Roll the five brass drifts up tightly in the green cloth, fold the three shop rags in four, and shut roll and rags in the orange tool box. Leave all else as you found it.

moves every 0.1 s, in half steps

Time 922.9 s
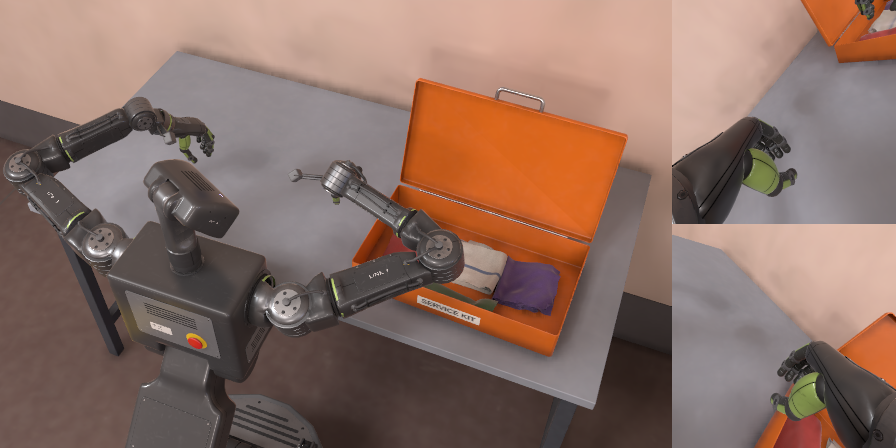C547 R496839585498599514511486598026t515526624i521568626m504568625r487568621l472570609e550799500 L404842624510599501422509439024t515473624i521434625m504434625r488433622l472431609e315810574

hold
hold
L497500500500498500500
hold
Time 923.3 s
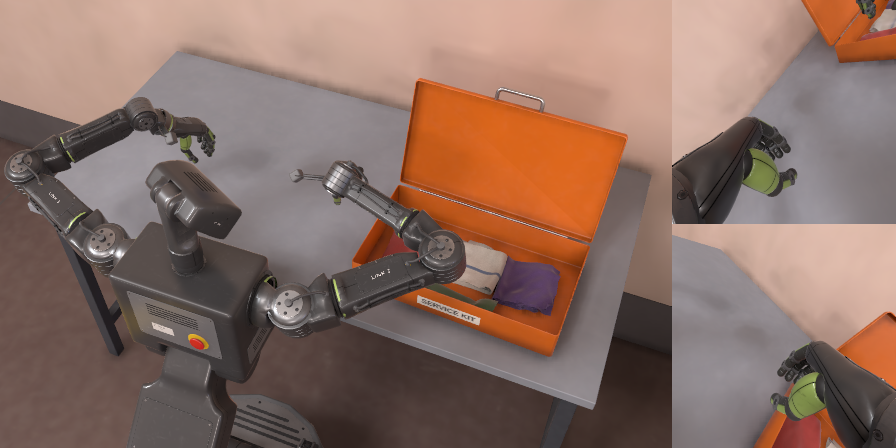C547 R497839585498599514511486598026t515526624i521568626m504568625r487568621l472570609e550799500 L404842624510599501422509438024t515473624i521434625m504434625r488433622l472431609e315810574

L500498497
hold
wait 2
R515484493504502498500
R531470490508504499500
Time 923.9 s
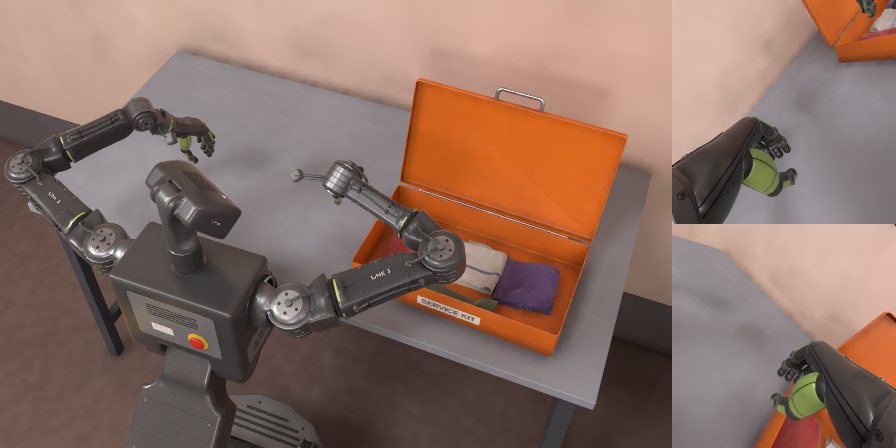C547 R498838585498599515512485598026t515526624i521568626m504568625r487568621l472570609e550799499 L404842624510599501422509438024t515473624i521434625m504434625r488433622l472431609e315810574

R550454488512504496500
R565442487515506496500
R573438490518508495500
R572440492518508495500
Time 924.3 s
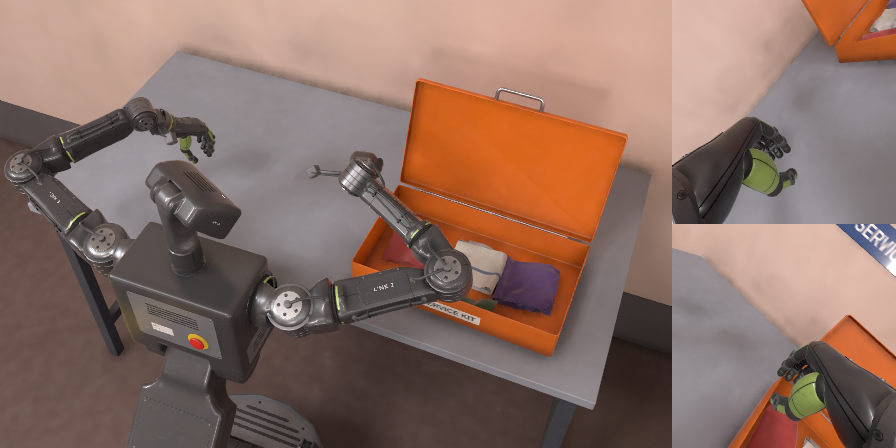C547 R511827583502597526516474595026t515526624i521568626m504568625r487568621l472570609e553800488 L404842624510599501422509438024t515473624i521434625m504434625r488433622l472431609e315810574

R571442496516506494500
R569444500517506493500
R569446502519508494500
R570448505518508495500
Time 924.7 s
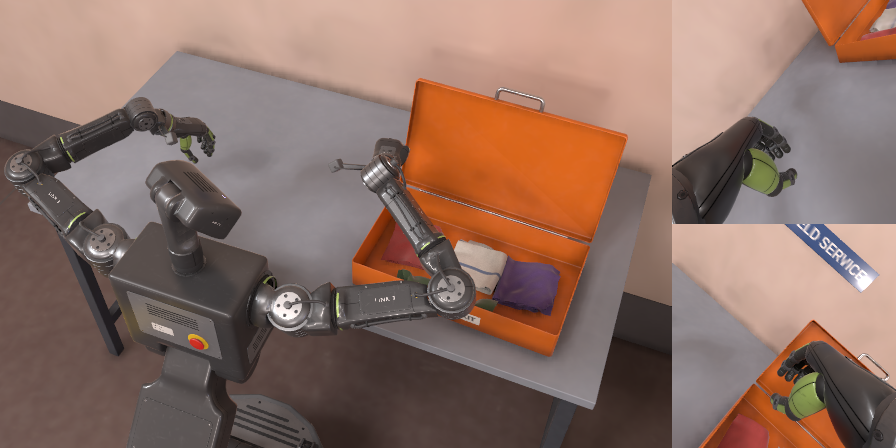C547 R527815583508592538519461590026t515526624i521568626m504568625r487568621l472570609e554803479 L404842624510599501422509438024t515473624i521434625m504434625r488433622l472431609e315810574

R569450507518506495500e499502477
R569452510518508495500e499500480
R568454511519508494500
R567454513517508493500
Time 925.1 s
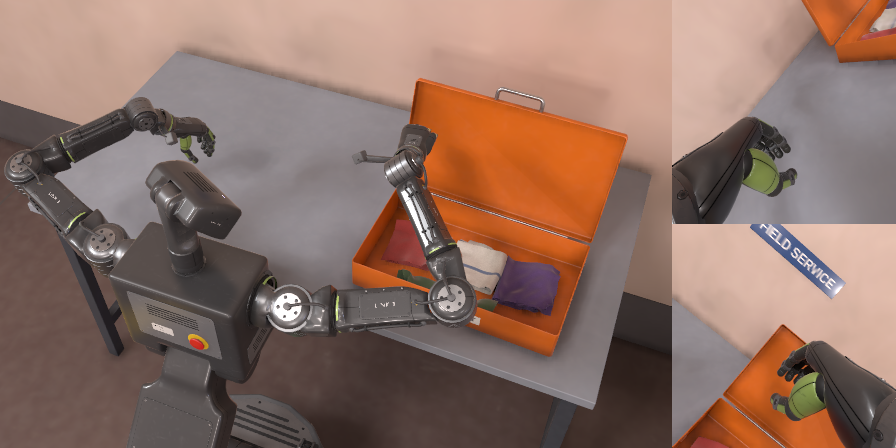C547 R542805586513586549522449583026t515526624i521568626m504568625r487568621l472570609e554804475 L404842624510599501422509438024t515473624i521434625m504434625r488433622l472431609e315810574

R566458514516506494500
R566460517518506495500
R566460517518508495500
R565460519519508494500
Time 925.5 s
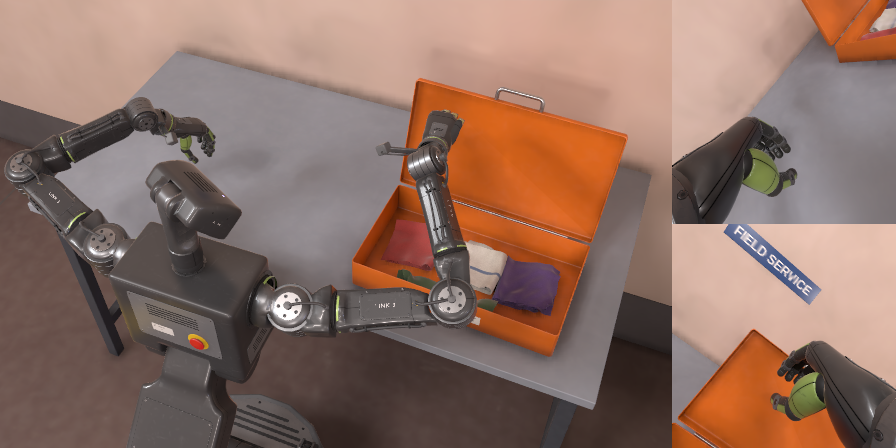C547 R555797590518580557524440576026t515526624i521568626m504568625r487568621l472570609e554804476 L405842624510600501422509438024t515473624i521434625m504434625r488433622l472431609e315810574

R563464522519506494500
R563466525516506494500
R564466530516504494500
R565468536516504494500e498488530
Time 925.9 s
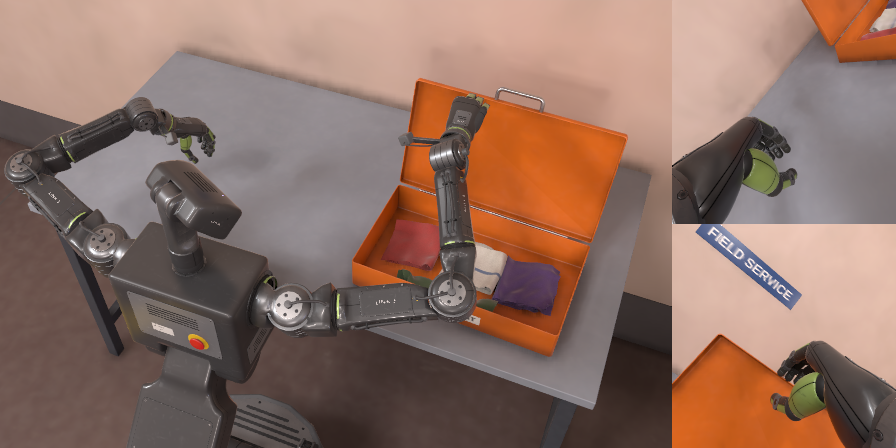C547 R572789597525570567524429566026t515526624i521568626m504568625r487568621l472570609e554804480 L405842624510600501422509438024t515473624i521434625m504434625r488433622l472431609e315810574

R567472540516504494500e496484537
R565472543516504494500
R557476540513504495500
R548480536512504494500
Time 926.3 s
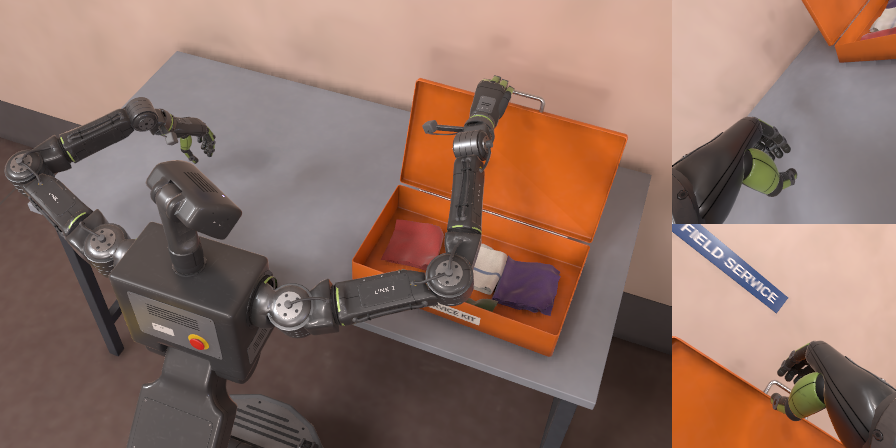C547 R586783606529562573523422558026t515526624i521568626m504568625r487568621l472570609e553801489 L405842624510600501422509438024t515473624i521434625m504434625r488433622l472431609e315810574

R535484527511502495500
R523490519507502497500
R513492509
hold
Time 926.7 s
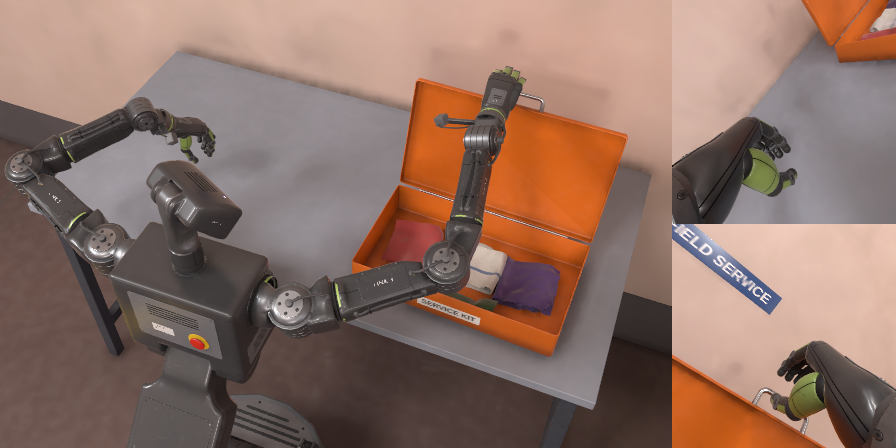C547 R592781611531558575522418553026t515526624i521568626m504568625r487568621l472570609e552800495 L405842624510600501422509438024t515473624i521434625m504434625r488433622l472431609e315810573

hold
hold
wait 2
R497498498
hold
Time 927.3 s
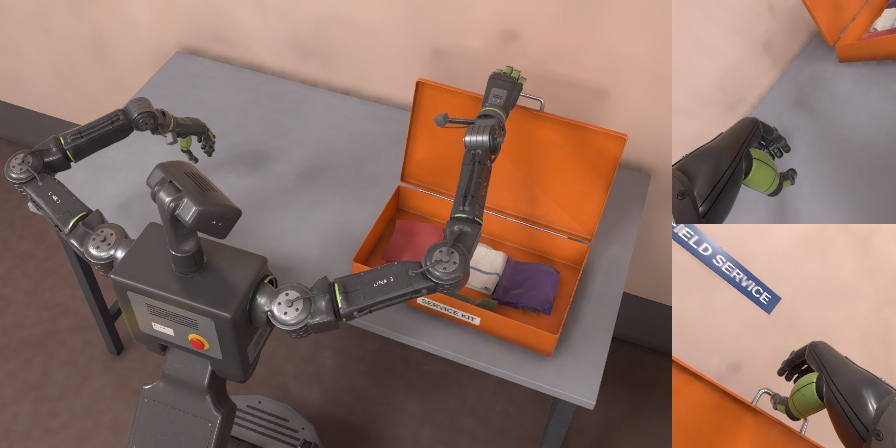C547 R592781611531558575522418553026t515526624i521568626m504568625r487568621l472570609e552800495 L405842624510600501422509438024t515473624i521434625m504434625r488433622l472431609e315810573

hold
hold
R504500498
R512502496
R521506498
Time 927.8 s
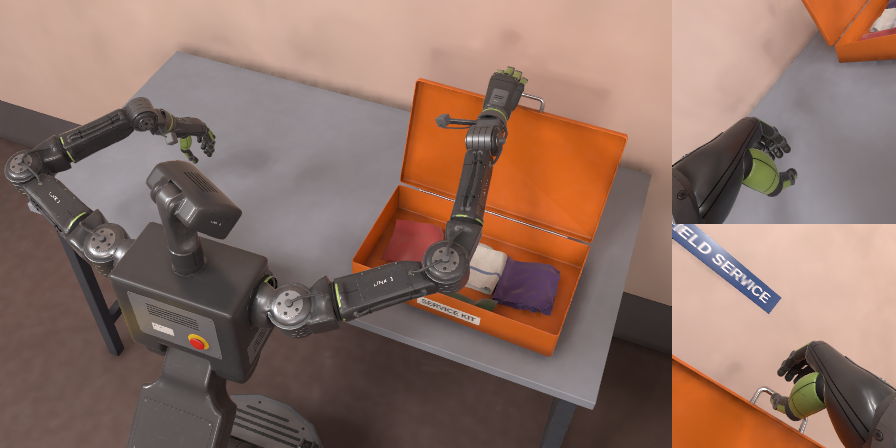C547 R593782611531558575522418553026t515526624i521568626m504568625r487568621l472570609e552800495 L405842624510600501422509438024t515473624i521434625m504434625r488433622l472431609e315810573

R524508500
R523508502
R520508502
R515510506
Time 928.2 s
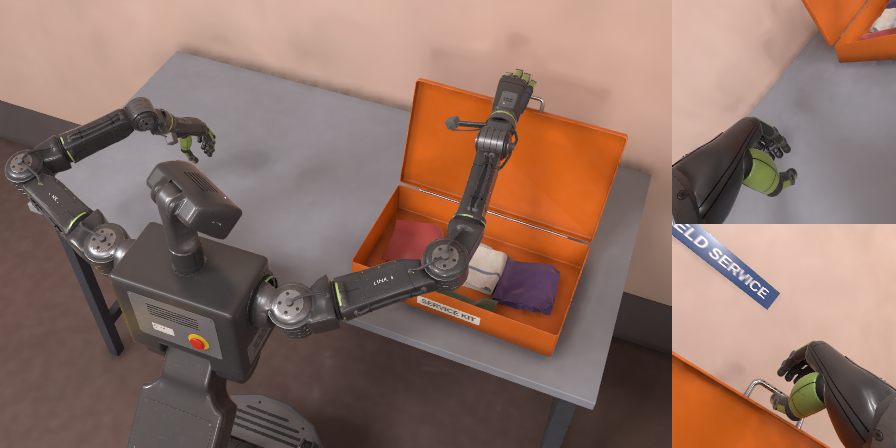C547 R599784612531558575522418553026t515526624i521568626m504568625r487568621l472570609e551801497 L405842624510600501422509438024t515473624i521434625m504434625r488433622l472431609e315810574

R509512511
R506512516
R506512516
R506510516
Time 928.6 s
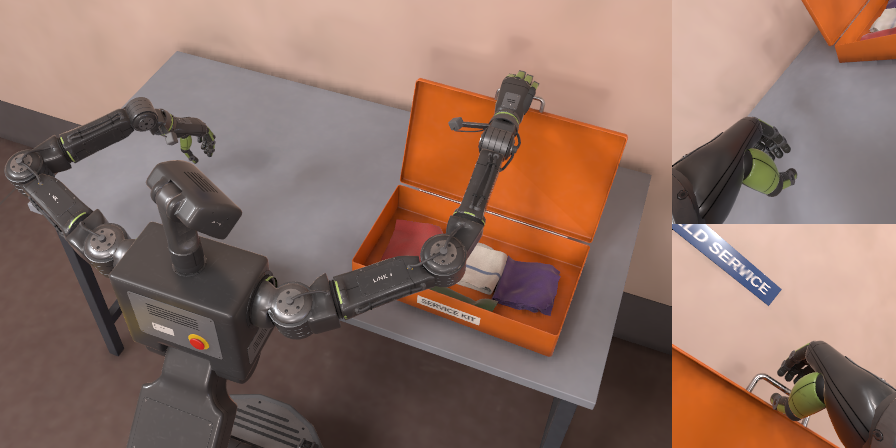C547 R601787615531558575522418553026t515526624i521568626m504568625r487568621l472570609e550803501 L405842624510600501422509438024t515473624i521434625m504434625r488433622l472431609e315810573

R504508515
R505508511
R503504507
R500502503
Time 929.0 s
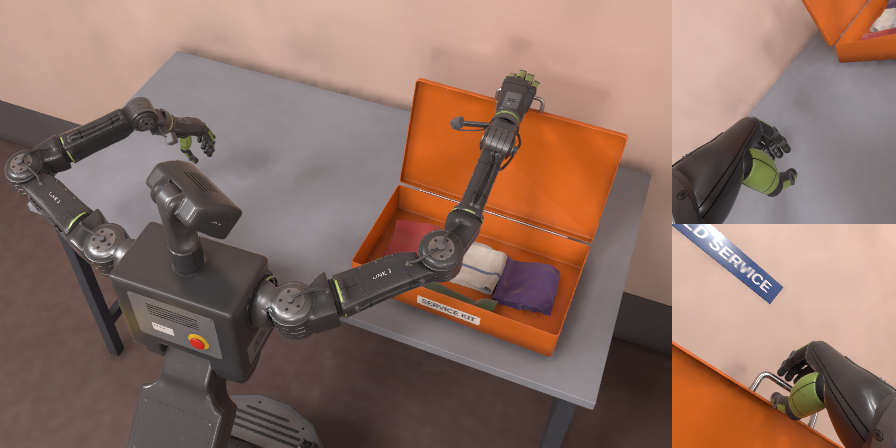C547 R602789618531558575522418553025t515528624i521568626m504568625r487568621l472570609e550804505 L405842624510600501422509438024t515473624i521434625m504434625r488433622l472431609e315810573

Rt500498501
hold
Rt500497501
R498500499t500504500i500494500m500495500r500495500l500495500
Rt500505500
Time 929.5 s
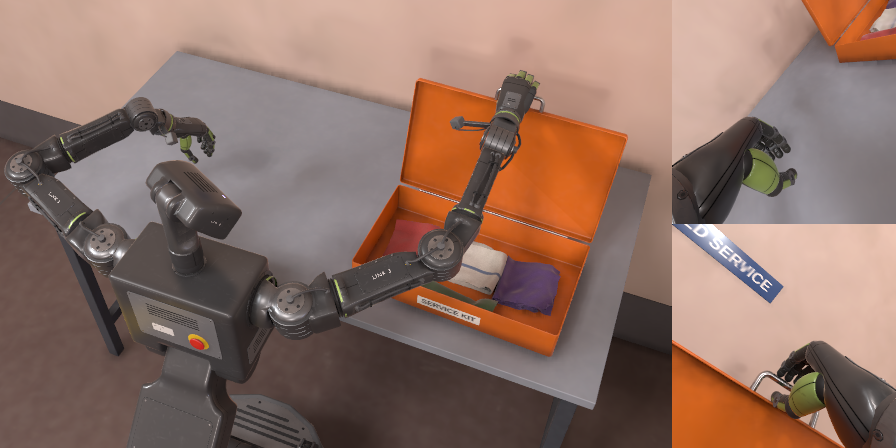C547 R602789618532558575522418553023t515529625i521567626m504567625r487567622l472569609e549804506 L404842624510600501422509438024t515473624i521434625m504434625r488433622l472431609e315810573

R498502499i500493500m500495500r500495500l500495500
Rt500504500i500493500m500495500r500495500l500495500
Rt500504500i500493500m500495500r500495500l500495500
Rt500504500i500493500m500495500r500495500l500495500
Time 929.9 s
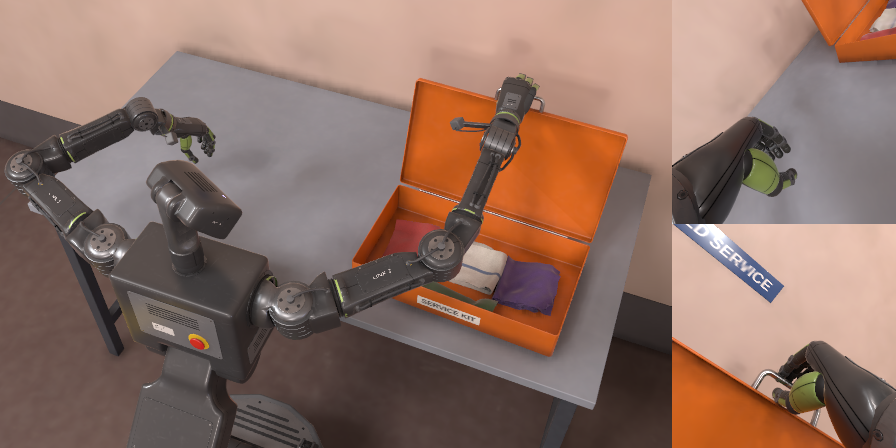C547 R602790618532558575522418553008t515535625i521557626m504559625r487559622l472561609e550804505 L405842624510600501422509438024t515473624i521434625m504434625r488433622l472431609e315810573

Rt500505500i500493499m500495500r500495500l500495500
Rt500505500i500498499m500495500r500495500l500495500
Rt499505500m500495500r500495500l500495500
Rt500502500i500496499m500499500r500493500l501494500
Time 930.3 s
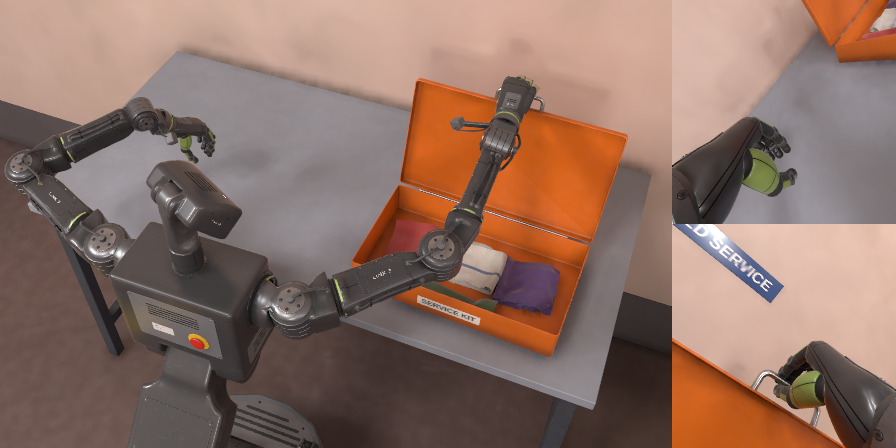C547 R602790618532558575522418553000t515540625i521555626m504553626r487554622l472556610e549804505 L405842624510600501422509438024t515473624i521434625m504434625r488433622l472431609e315810573

Rt501508497i499492498m500499499l501499500
Rt502519491i499486495m500496497r501496498l501497499
Rt504530485i498481492m501493496r501494497l501496499
R498498496502500501500t503528486l501497499
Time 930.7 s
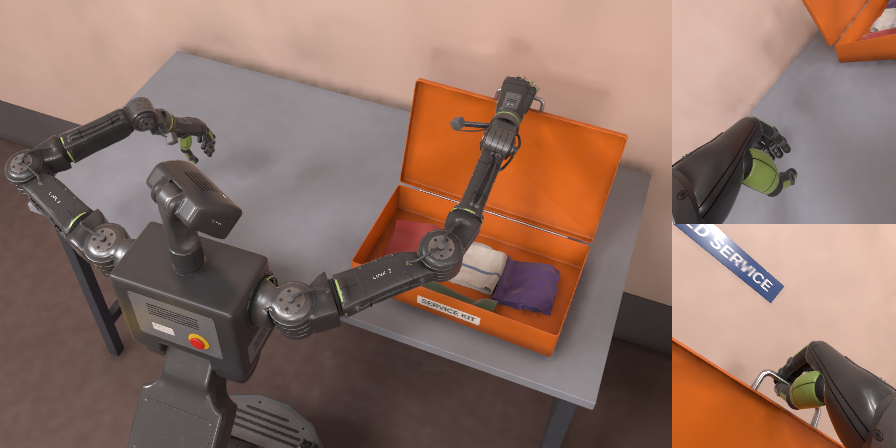C547 R602790618532558575522418554000t516543623i522552626m505550623r487550621l472555610e549804505 L405842624510600501422509438024t515473624i521434625m504434625r488433622l472431609e315810573

Ri497482492m500496498r501496498l501496499
R496496495r501497499
R492492487
R487490476499500502500e506486470
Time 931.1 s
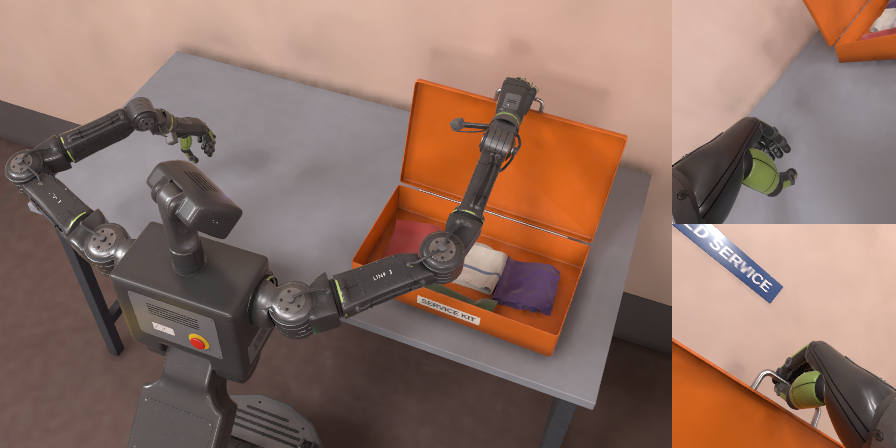C547 R602789617532558575522418553000t516543623i525552626m504549623r488549621l472555610e550804504 L405842624510600501422508438024t515473624i521434625m504434625r488433622l472431609e315810573

R482486463497500500500e509482455
R478484451496500502500e511488446
R478486445496500502500i494482492l502496499e510494444
R478488445496500502500
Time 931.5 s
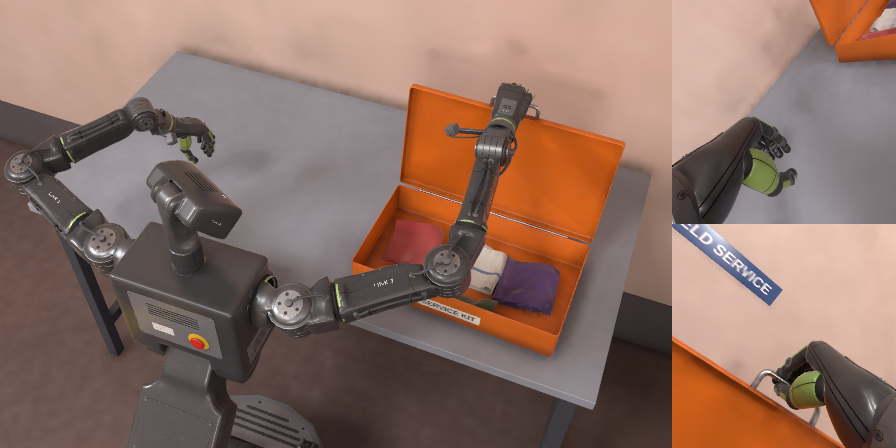C547 R597787607531560574522420556000t516543623i524551626m504548623r488549621l473555610e552801493 L404842624510600501422509438024t515473624i521434625m504434625r488433622l472431609e315810573

R480490445496500502500
R480490445498500503500
R483492444498500503500
R481494443496500502500
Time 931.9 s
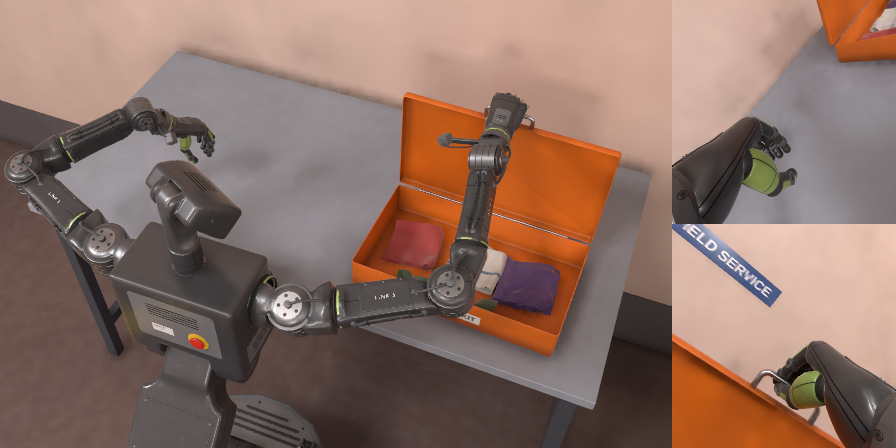C547 R592786597530562572523422558000t516543623i523551626m504548622r488548621l473554610e553803482 L404842624510599501422509438024t515473624i521434625m504434625r488433622l472431609e315810573

R484494442496502502500
R484496442495502504500
R488496448t502526487
R492496453498500503500l500496499
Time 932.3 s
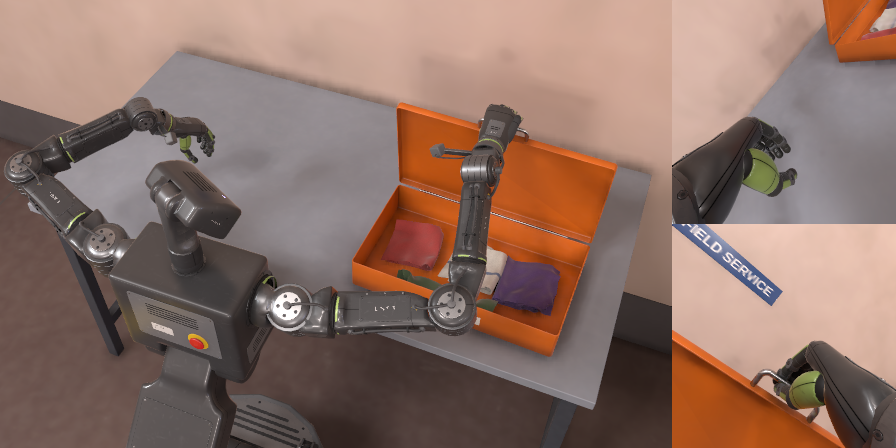C547 R588787587529565570525424560000t517542624i523551626m504548622r488548621l474554610e554806472 L404842624510599501422509438024t515473624i521434625m504434625r488433622l472431609e315810573

R495496462
R499494470499500502500
R505492479
hold
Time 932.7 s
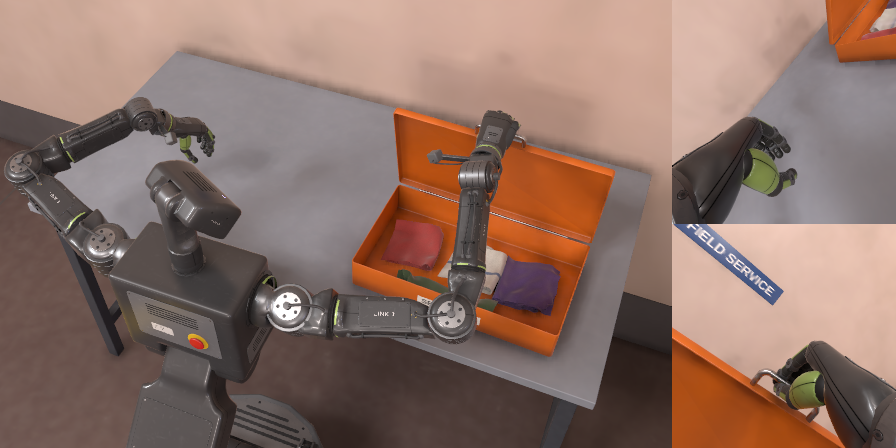C547 R586788583529566569525425562000t517542624i523551626m504547622r488548621l473554610e553808469 L404842624510599501422509438024t515473624i521434625m504434625r488433622l472431609e315810573

Ri496483491
Rl500496499
R508490489
R502494480i497483492
R496498468499502502500l501495498
R489504453
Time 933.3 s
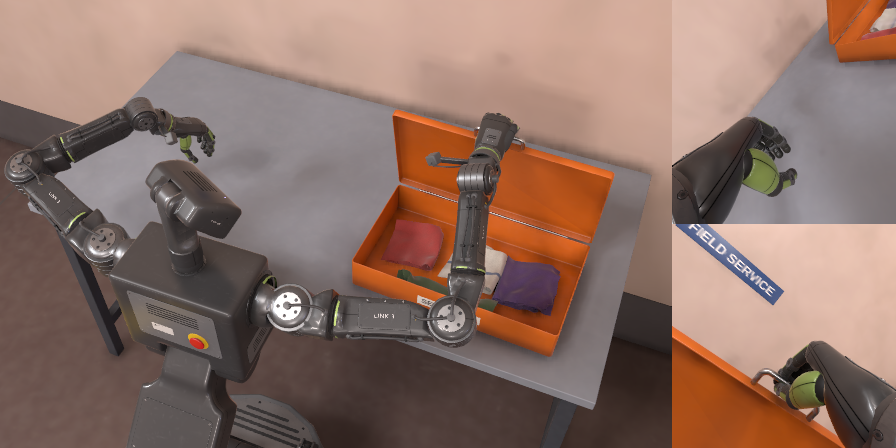C547 R585789581529567568525426562000t517543623i522551625m504547622r488548621l473554610e553809466 L404842624510599501422509438024t515473624i521434625m504434625r488433622l472431609e315810574

R484508442498500503500
R483512437495500504500
R485514438
R487514439496502502500r500498499
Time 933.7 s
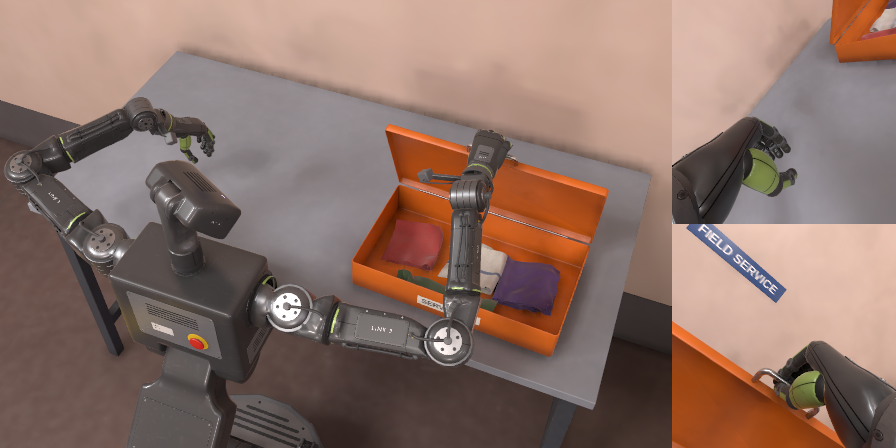C547 R580792571528569567525428564000t517543623i522550625m504547622r488547621l473553610e551814457 L404842624510599501422509438024t515473624i521434625m504434625r488433622l472431609e315810573

R487516439495502504500l500496499
R488518438
R488520438498502503500
R488522440495502504500e480530459
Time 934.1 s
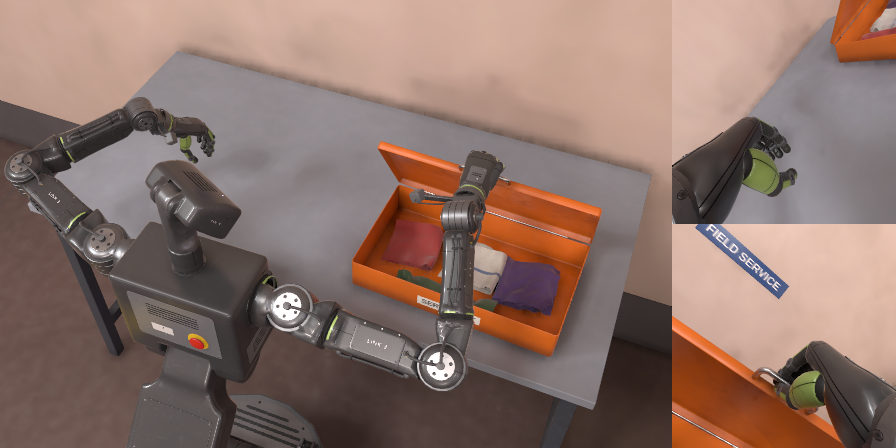C547 R575799559527572564527430567000t517543623i522550625m504547622r488546620l473553610e547819447 L404842624510599501422509438024t515473624i521434625m504434625r488433622l472431609e315810574

R490524441l500495498e478532462
R490524441498500503500e476534464
R490526441496500502500t502525488
R490528441495502504500l499496499
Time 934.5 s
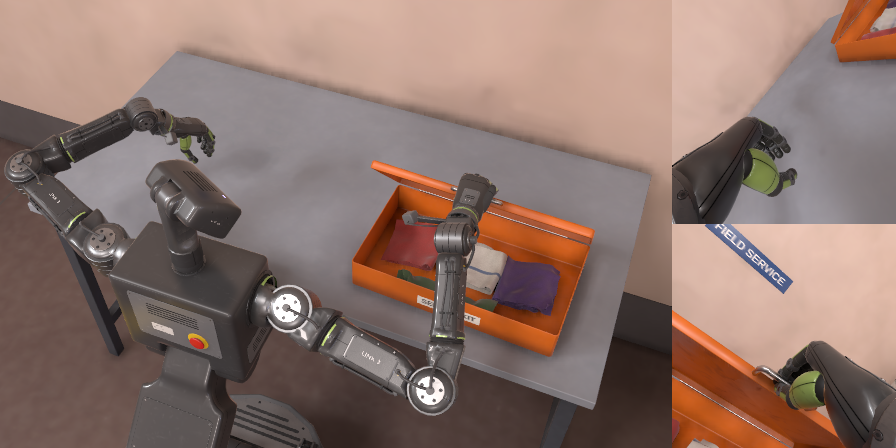C547 R571807549525575561527434570000t517543623i522550625m504547622r488546620l474553609e542827439 L404842624510600501422508438024t515473624i521434625m504434625r488433622l472431609e315810573

R492528445
R492530448498502503500l498496499
R492534448496502502500
R492536448496502502500l498495498e463532466
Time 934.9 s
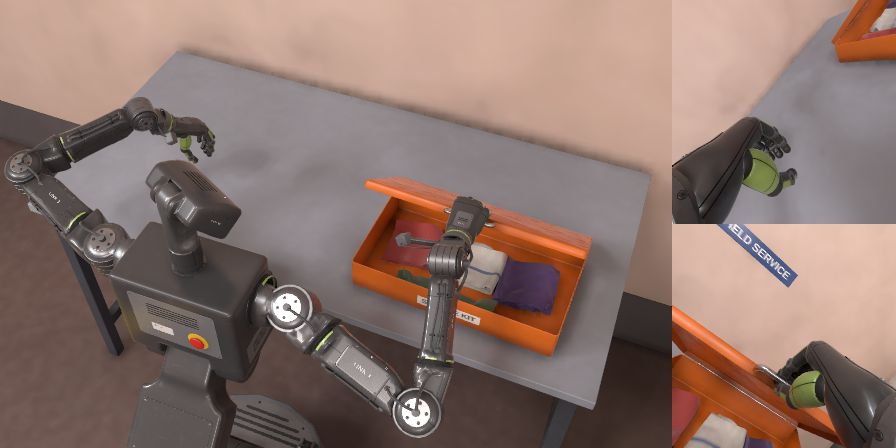C547 R567816540524577559529437572000t517542624i522550625m504547622r488547620l473553610e535832430 L404842624510599501422509438024t515473624i521434625m504434625r488433622l472431609e315810573

R493536451496502502500r501498499e464532472
R495538452496502502500
R496540453498502503500t502528486i497484493l500496499
R495540455498502503500r500499500
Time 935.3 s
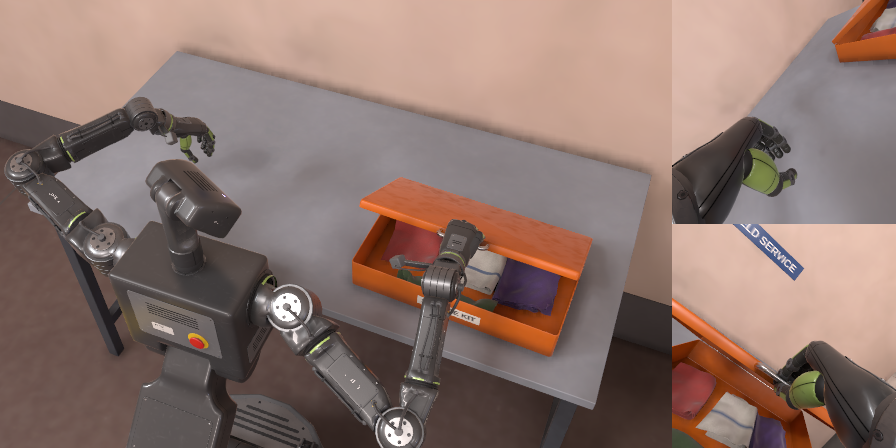C547 R564827532523580556529439574000t517542624i522551625m504547622r488547620l473553610e527839424 L404842625510599501422509438024t515473624i521434625m504434625r488433622l472431609e315810573

R497542456496502502500
R497544459496502502500i497483492r500498499e457524477
R499544460e456526479
R501538464499504502500e461522482
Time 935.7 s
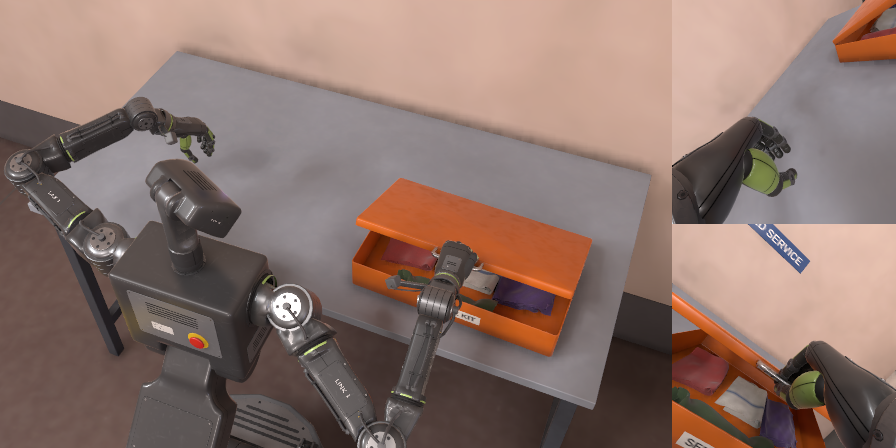C547 R561838527522581554530442576000t516543624i520552626m504548622r488548621l474554610e518843418 L404842625510599501422509438024t515473624i521434625m504434625r488433622l472431609e315810573

R503534468
R505522472
R506514475
R508504479
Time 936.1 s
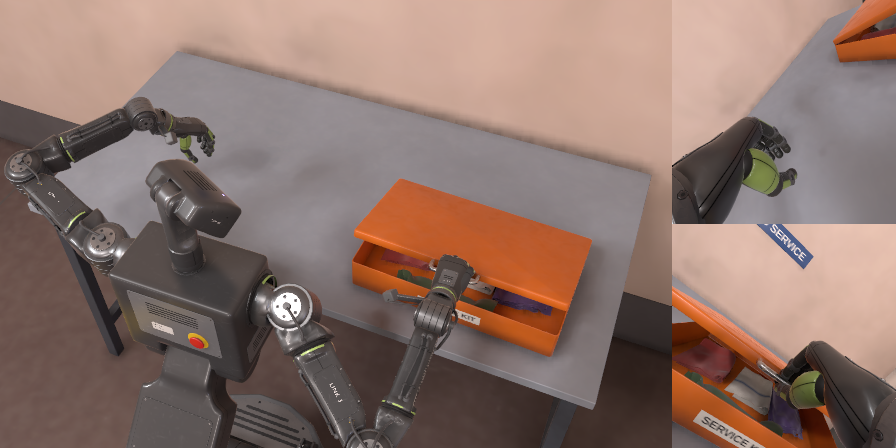C547 R560845524522582553530443576000t516543623i519552626m504548622r488549621l474554610e512846416 L404842625510599501422509438024t515473624i521434625m504434625r488433622l472431609e315810573

hold
hold
hold
R510496482
R508502481
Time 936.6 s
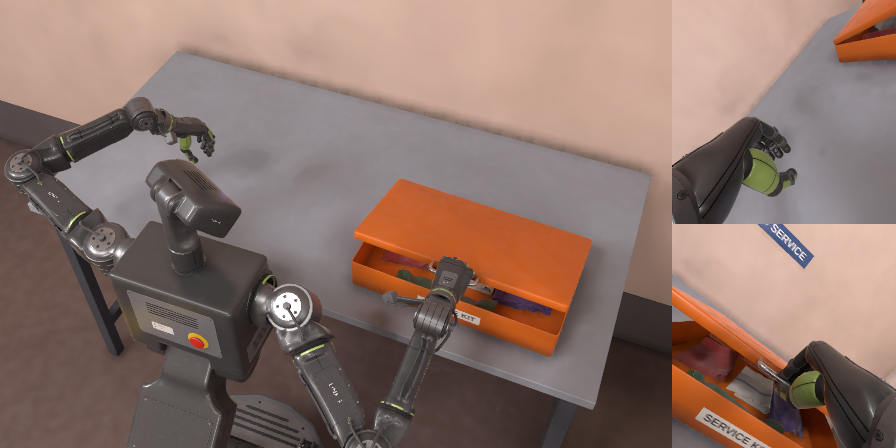C547 R560846524522582553530443576000t516543623i519552626m504548622r488549621l474554610e512846416 L404842625510599501422509438024t515473624i521434625m504434625r488433622l472431609e315810573

R507508480
R507514480
R507516480
R507516483
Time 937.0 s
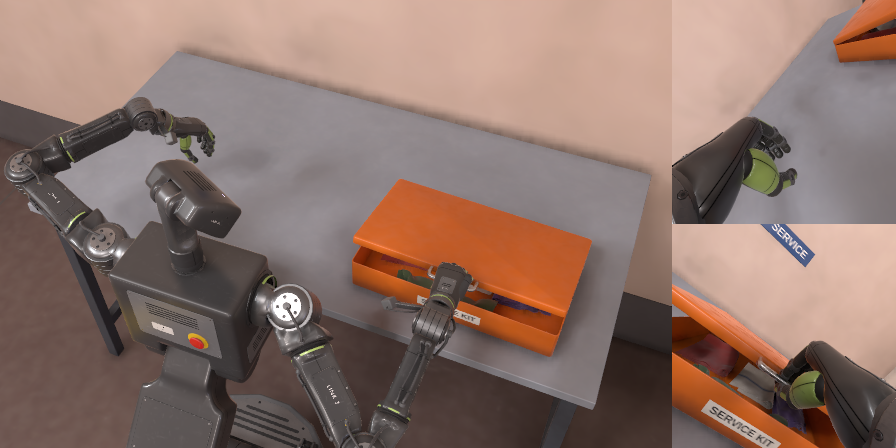C547 R559850523522582553530443576000t516543623i519552626m504548622r488549621l474554610e509847415 L404842624510599501422509438024t515473624i521434625m504434625r488433622l472431609e315810573

R507518483
R506518485
R506520485e489490492
R506520485e489482488
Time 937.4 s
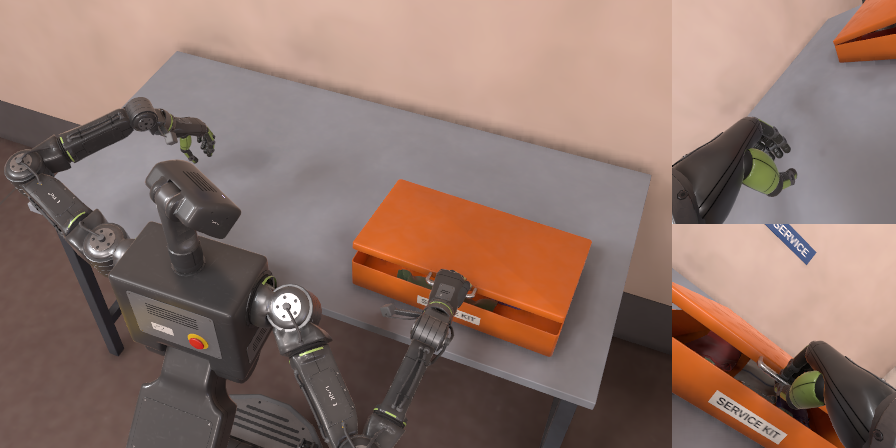C547 R559855522522582553530443576000t516543623i519552626m504548622r488548621l474554610e507847414 L404842624510599501422509438024t515473624i521434625m504434625r488433622l472431609e315810574

R506520485e491482489
R505520486e491482489
R505520486m500498499e493484493
R506520487e493488493
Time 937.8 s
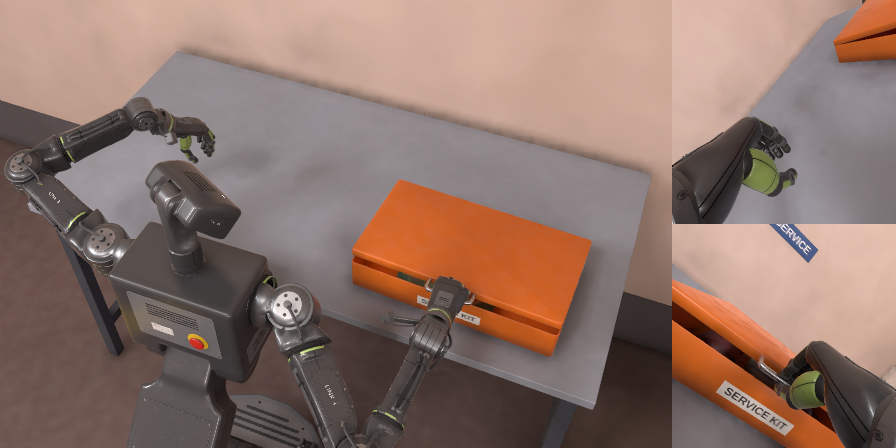C547 R559861521522582553530443576000t516543623i519552626m504548622r488548621l474554610e506844412 L404842624510599501422509438024t515473624i521434625m504434625r488433622l472431609e315810574

R505520486l500495498e495486494
R505520486i500482492e496482492
R504518488m501498499e497482493
R504514488e499482494
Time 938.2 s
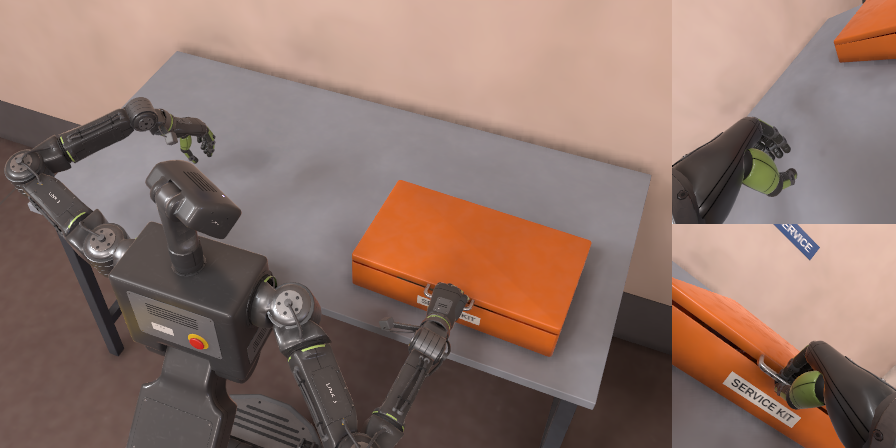C547 R559866521522582553531443576000t516543623i520552626m504547622r488548621l474555610e506841411 L404842624510600501422508438024t515473624i521434625m504434625r488433622l472431609e315810574

R504510488e500478493
R504506488e501482496
R504502488l500495498
hold
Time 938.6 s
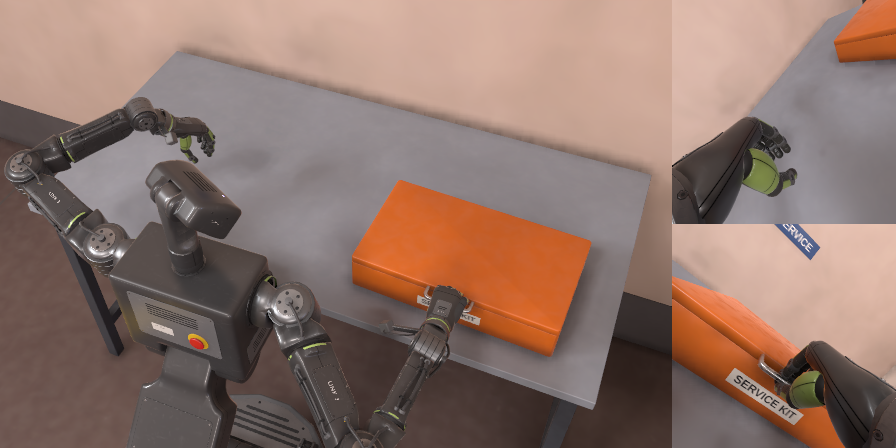C547 R559867521522582553530442576000t516544623i520552626m505548622r488548621l474555610e507838410 L404842624510599501422509438024t515473624i521434625m504434625r488433622l472431609e315810574

Ri499481491l501495498
hold
Rt502520491i499485494r500498499l500496499
Rt501507498i500495499m500499500r500499500l500499500
Rt500499500i500501500m500501500r500501500l500501500
Rt500497500i500503500m500503500r500503500l500502500
Rt499495500i499502499m500505500r500503499l501502500
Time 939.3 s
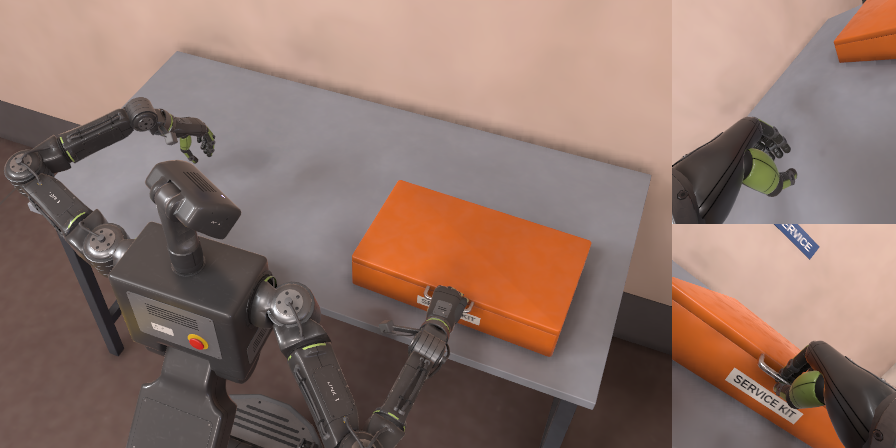C547 R559867520522582553531442576000t517542624i521558628m505549623r487551622l474558610e507838410 L404842624510599501422509438024t515473624i521434625m504434625r488433622l472431609e315810574

Rt499485500i499512498m500511500r499516500l499511499
R505502493500500500500i500512497m500514501r501516499l499511499
Rt499491500i501511495m499515502r500514500l499508499
Ri501502498m499507502r501505500l499503499
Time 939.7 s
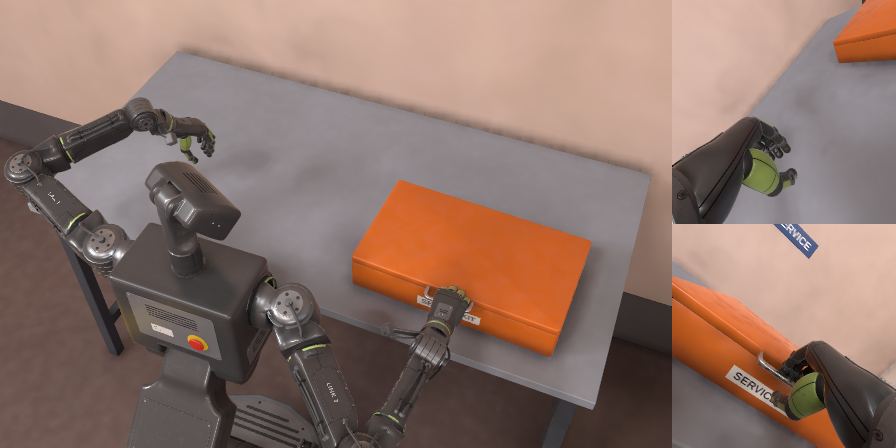C547 R559868519522582553531442575022t515529624i520569625m505563623r487567621l473569609e506838410 L405842624510599502422509438024t515473624i521434625m504434625r488433622l472431609e315810574

Rt500499501i501497501m499504502r500500501l499500500
Rr500498500
Rm500504502
hold
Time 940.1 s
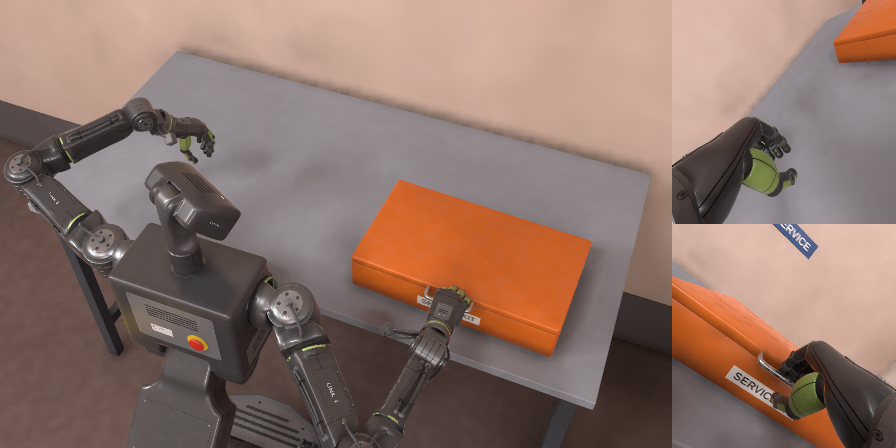C547 R559868519522582554531442575023t515527625i521566626m504564624r487567622l472569609e506838410 L404842624510599502422509438024t515473624i521434625m504434625r488433622l472431609e315810574

R500494500m500505502e502486497
R498490499m500505502e502478494
Rm500502501e502486497
R499496502m500499500
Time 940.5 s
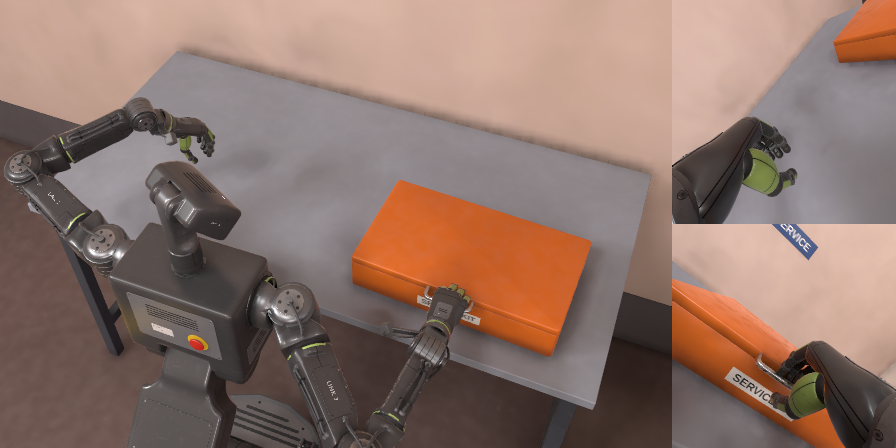C547 R558866518522582553531442575025t515527625i521566626m504568626r487566621l472569609e506835409 L404842624510599501422509438024t515473624i521434625m504434625r488433622l472431609e315810574

R498496499m500498499
R500494497m500498499e501486498
Re504482498
hold
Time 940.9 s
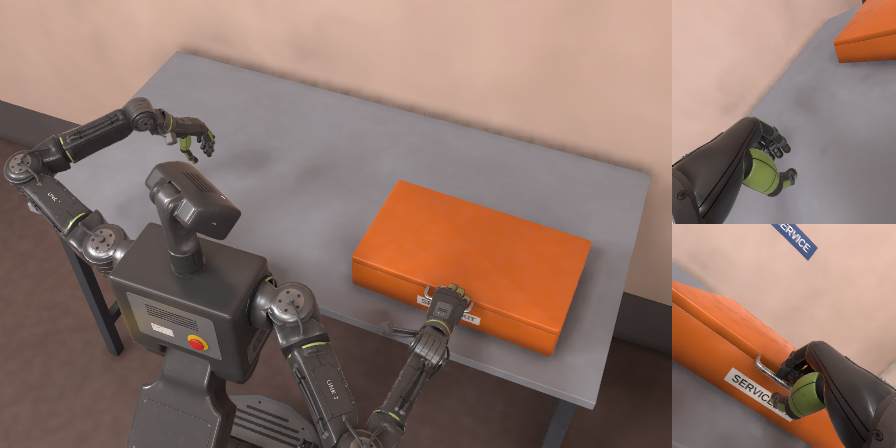C547 R558866518522582553531442575024t515527625i521566626m504566625r487566621l472569609e506833409 L404842624510599502422509438024t515473624i521434625m504434625r488433622l472431609e315810574

hold
hold
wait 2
R500500503
hold
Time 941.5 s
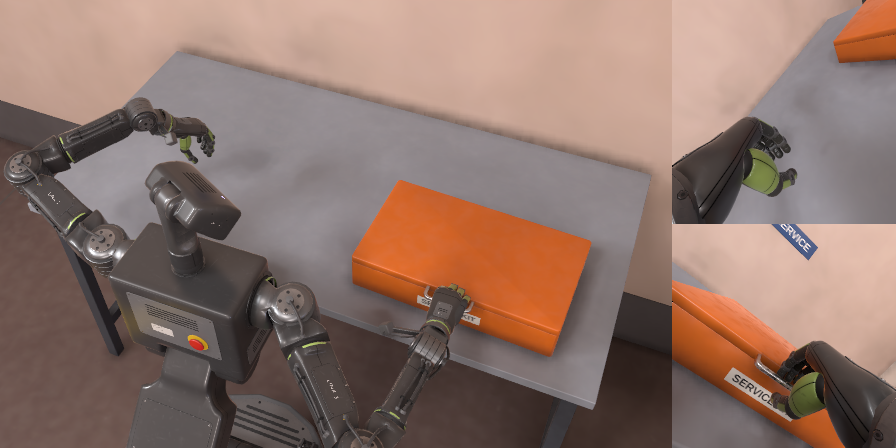C547 R558866518522582553531442576024t515527625i521566626m504566625r487566621l472569609e507833409 L404842624510599501422509438024t515473624i521434625m504434625r488433622l472431609e315810574

R500500503
hold
hold
R498496499
R498490496
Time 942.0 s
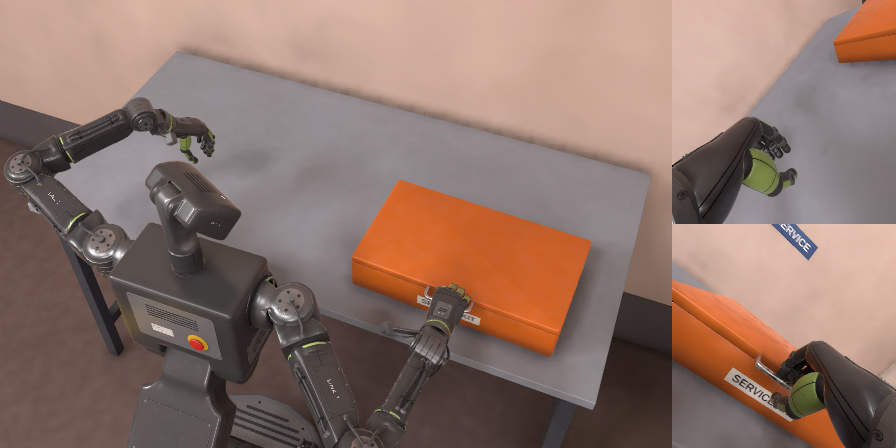C547 R558866518522582553531442575024t515527625i521566626m504566625r487566621l472569609e507832409 L404842624510599501422509438024t515473624i521434625m504434625r488433622l472431609e315810574

R496486492
R495482489
R495482489
R495482489
